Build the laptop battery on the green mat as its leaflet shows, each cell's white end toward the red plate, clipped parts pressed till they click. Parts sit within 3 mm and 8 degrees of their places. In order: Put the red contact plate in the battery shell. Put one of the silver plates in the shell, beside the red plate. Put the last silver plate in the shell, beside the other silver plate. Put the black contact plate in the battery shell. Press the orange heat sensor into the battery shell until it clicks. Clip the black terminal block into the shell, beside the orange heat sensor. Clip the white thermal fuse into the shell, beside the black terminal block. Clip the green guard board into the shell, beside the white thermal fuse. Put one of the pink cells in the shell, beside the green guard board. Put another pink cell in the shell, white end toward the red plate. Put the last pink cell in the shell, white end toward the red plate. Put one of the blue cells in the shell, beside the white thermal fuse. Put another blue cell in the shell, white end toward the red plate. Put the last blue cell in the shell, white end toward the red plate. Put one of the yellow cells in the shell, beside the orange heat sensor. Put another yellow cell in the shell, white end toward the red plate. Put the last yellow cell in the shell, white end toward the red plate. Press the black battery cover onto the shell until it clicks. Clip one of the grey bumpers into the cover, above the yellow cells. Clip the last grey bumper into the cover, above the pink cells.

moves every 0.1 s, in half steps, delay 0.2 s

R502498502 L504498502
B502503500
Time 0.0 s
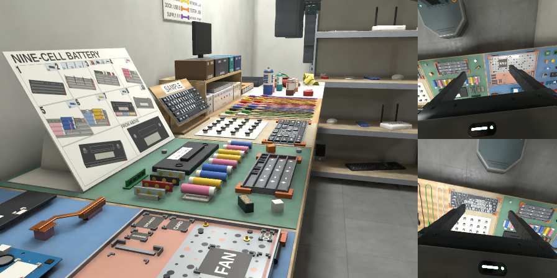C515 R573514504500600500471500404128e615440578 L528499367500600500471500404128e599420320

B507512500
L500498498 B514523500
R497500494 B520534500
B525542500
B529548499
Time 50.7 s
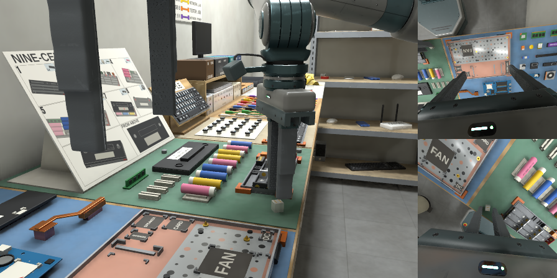C515 R532562388500600500483500598029e543468468 L485519328500600500471500404128e555439282

R500510502500498500500
R498520502
R498526502
R500520500
R502512500
hold
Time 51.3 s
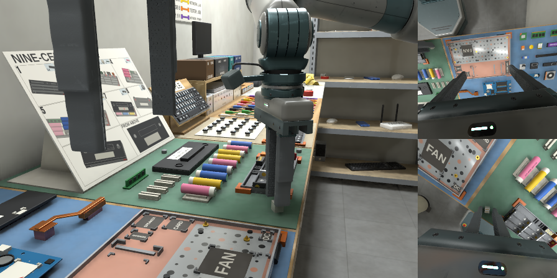C515 R531566388500600500482500598029e543471468 L485519328500600500471500404128e555439282

hold
R502500502500500500479
hold
hold
hold
R504498500
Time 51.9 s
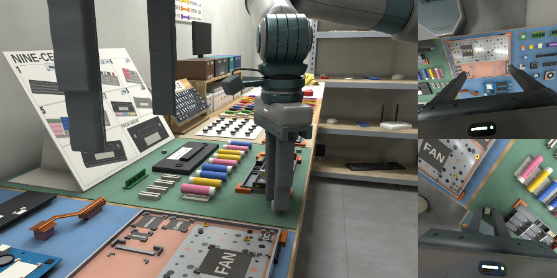C515 R531567388500600500482500598029e543472468 L485519328500600500471500404128e555439282

hold
hold
hold
R502486502
R502472502500496500500
R501454508500486500500
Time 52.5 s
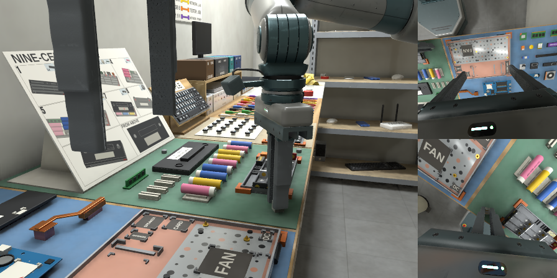C515 R531566388500600500482500598014e543471468 L485519328500600500471500404128e555439282

R502444518500472500500
R499448550500456500500
R498462584500446500500
R498480612500440500500
R499490624500438500500
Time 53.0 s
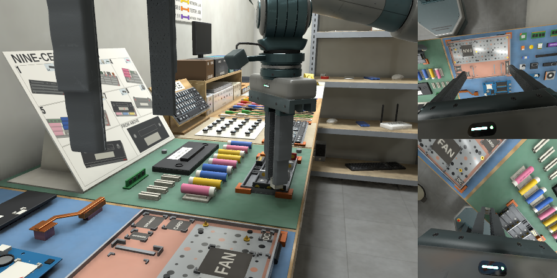C515 R531556395500600500458500591014e544466477 L485519328500600500471500404128e555439282

R498496626500436500500
R499498622502436498500
R498502612502436498500
R499508598502438500500e526512583
R499518572502446500500
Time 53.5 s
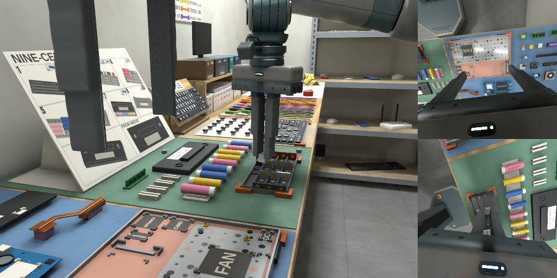C515 R530555421500600499422500563014e548467499 L485519328500600500471500404128e555439282

R500524548500456500500
R502524524500474500500
R501520510
R502512502
R502506500
